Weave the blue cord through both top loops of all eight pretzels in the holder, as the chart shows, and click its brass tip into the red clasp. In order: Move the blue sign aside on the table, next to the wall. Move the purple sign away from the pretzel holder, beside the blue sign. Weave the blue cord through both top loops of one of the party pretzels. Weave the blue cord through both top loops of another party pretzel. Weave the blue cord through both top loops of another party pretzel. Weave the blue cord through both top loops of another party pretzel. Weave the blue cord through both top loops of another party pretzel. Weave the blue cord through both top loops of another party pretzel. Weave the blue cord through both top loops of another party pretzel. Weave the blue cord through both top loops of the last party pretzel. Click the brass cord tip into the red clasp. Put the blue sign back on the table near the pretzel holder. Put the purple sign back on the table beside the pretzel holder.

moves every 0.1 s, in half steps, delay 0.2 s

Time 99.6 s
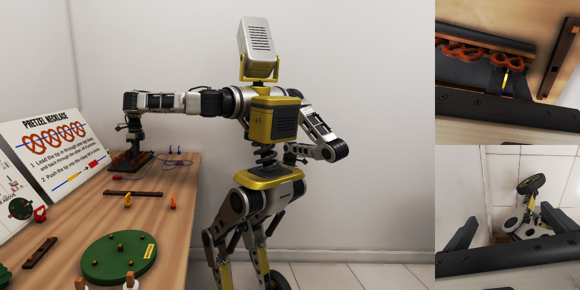C516 R600639548501600500527500404110e621567482 L396603549499600500510500599018e421527485

L516498498
L531496497
L538498496501500498500
L536502495
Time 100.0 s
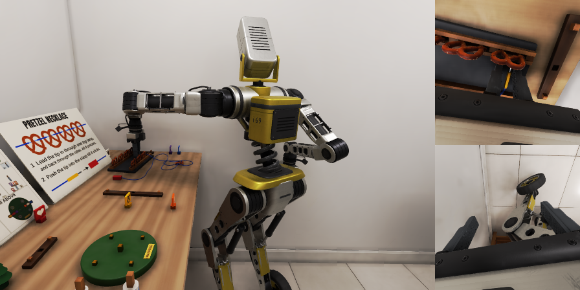C516 R600639548501600500527500404110e621567482 L398603549499600500510500599018e421527484

L523502496
hold
hold
hold
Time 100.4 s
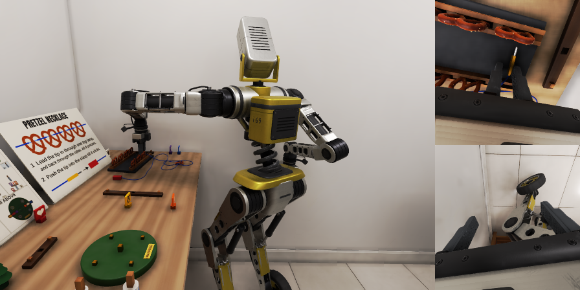C516 R600639548501600500527500404110e621567482 L405603548499600500510500599018e420526481

hold
L505500504
L510502508498498499500
L508502507
L503500503500500500482
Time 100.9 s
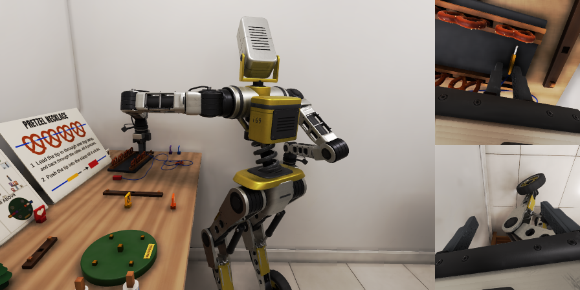C516 R600639548501600500527500404110e621567482 L405603548500600500510500599018e420526481

hold
hold
hold
L498498499
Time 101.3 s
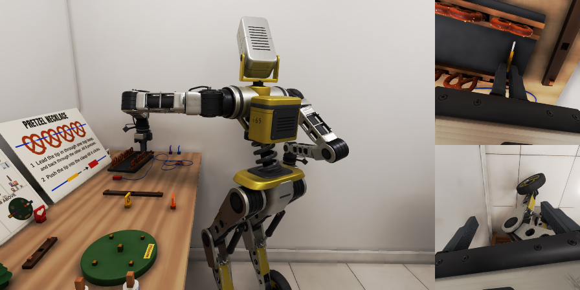C516 R600639548501600500527500404110e621567482 L406603550500600500510500600006e420526482

L500484496e498488493
L504468495e497476490
L520468493500502500500e497482486
L538478491
L560490489
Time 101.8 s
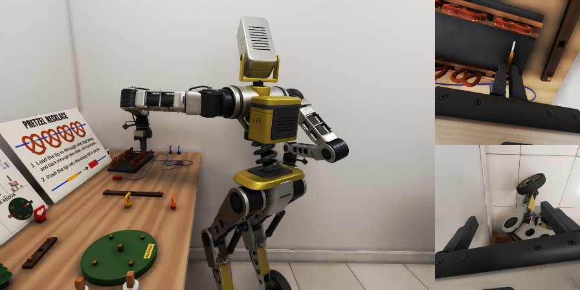C516 R600639548501600500527500404110e621567482 L407599549500600500510500600006e420524481

L576496487
L573498477
L555498464
L526498450
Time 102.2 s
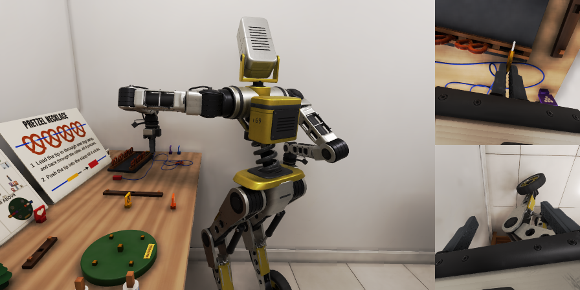C516 R600639548501600500527500404110e621567482 L421597546499600500511500599006e420522477

L501500442
L492500456
L492500476
L497500490
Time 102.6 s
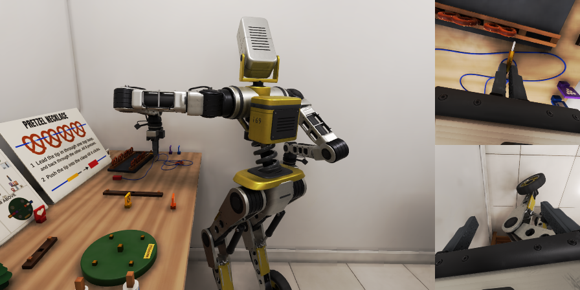C516 R600639548501600500527500404110e621567482 L425596535500600500511500599006e419522467

hold
hold
hold
L487500501
L473500502
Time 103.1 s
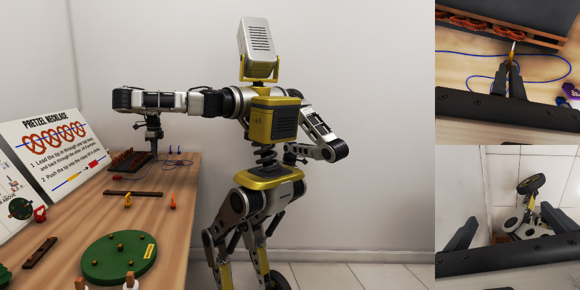C516 R600639548501600500527500404110e621567482 L425596533500600500511500599006e420523464

L469500503e501494503
L471500504e500494506
L473500504
L477502504
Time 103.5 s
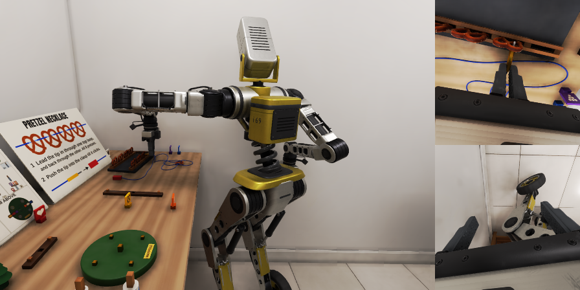C516 R600639548501600500527500404110e621567482 L420597534500600500511500599006e420522464

L483502504
L488502504
hold
L497500501500500500511
